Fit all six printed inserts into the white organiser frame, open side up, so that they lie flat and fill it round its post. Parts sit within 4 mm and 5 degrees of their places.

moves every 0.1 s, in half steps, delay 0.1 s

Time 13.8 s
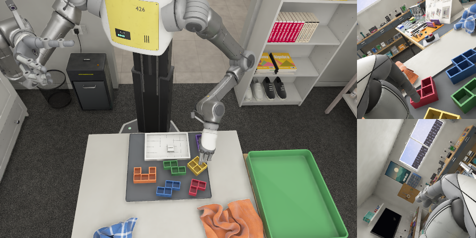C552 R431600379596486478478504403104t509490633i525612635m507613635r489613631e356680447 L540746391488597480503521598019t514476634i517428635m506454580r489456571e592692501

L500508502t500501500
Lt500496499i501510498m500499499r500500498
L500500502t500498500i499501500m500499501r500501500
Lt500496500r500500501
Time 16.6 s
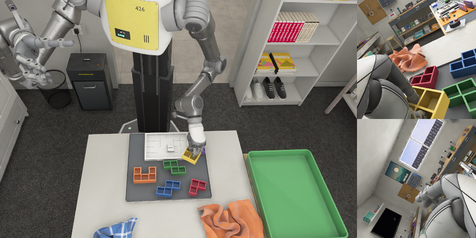C552 R431600379596486478478504402104t509490633i525612635m507613635r489613631e356680447 L531748400497597477461520590000t517461633i517439634m507451568r489453560e557710516

L469500529500462498500t501487496e415522512
L469502529500462500500t501487496e436516500
L471504529500462500500t501486495e451514493
L473506529500464500500t501486495e461514488
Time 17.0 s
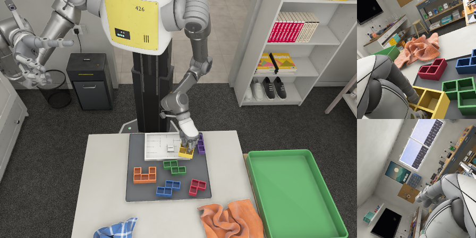C552 R431600379596485478478504402104t509490633i525612635m507613635r489613631e356680447 L525748406504597477437521575000t517461634i517439634m507451568r489453560e542714518

L474508525500468500500t501487496e466512483
L480510518502476500500t501487496e480510482
L487512513502486500500t501487496e492506485
L497508506500494500500t501486495
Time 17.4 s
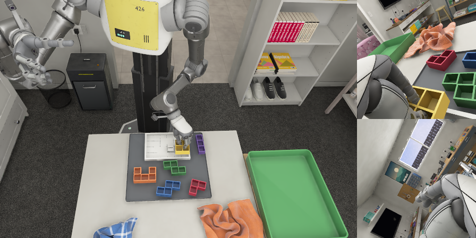C552 R431600379596485478478504403104t509490633i525612635m507613635r489613631e356680447 L521750410508597478425521563000t517461634i517439634m507451568r489453560e538715516

L500502502t501486495
Lt501486495
Lt501487495
Lt501487496
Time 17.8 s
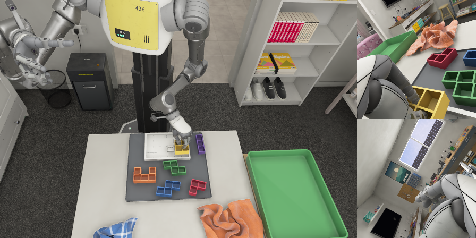C552 R431600379596485478478504402104t509490633i525612635m507613635r489613631e356680447 L521751410509597478424521562000t517461634i517439635m507451568r489453560e537715515

Lt501487496
L502500502t501487496
L504500502t501486495
Lt501486495
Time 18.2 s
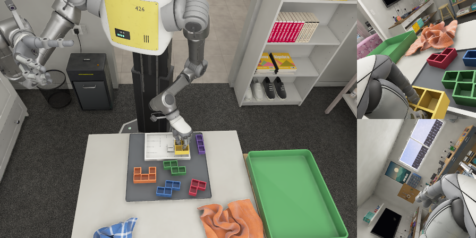C552 R431600379596485478478504402104t509490633i525612635m507613635r489613631e356680447 L521751410509597478424521562000t517461634i517439634m507451568r489453560e537715515

Lt501486495
Lt501487496
Lt501487496
L500500502502500502500t501487495
L501502506504498504500t501486495e509502489
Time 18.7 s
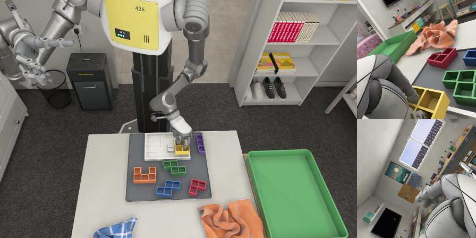C552 R431600379596485478478504402104t509490633i525612635m507613635r489613631e356680447 L521751410509597478424521562000t517461634i517439634m507451568r489453560e538715515

L501504508505496506500t501486495e517502486
L501508508504498504500t501487496e519502486
L500512504t501487496e519502486
L502518504502500502500t501487496e521500486
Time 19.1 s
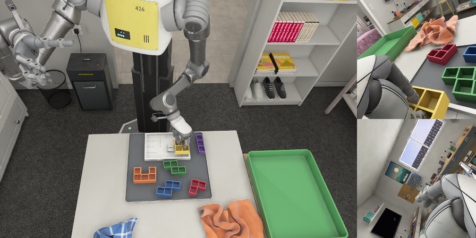C552 R431600379596485478478504402104t509490633i525612635m507613635r489613631e356680447 L521752411506598481423517561000t517461634i517439635m507451568r489453560e540716514

L500522502t501486495e521500486
L500524502t501486495e521500486
L500524502t501486495e517500486
L502522500t501487496
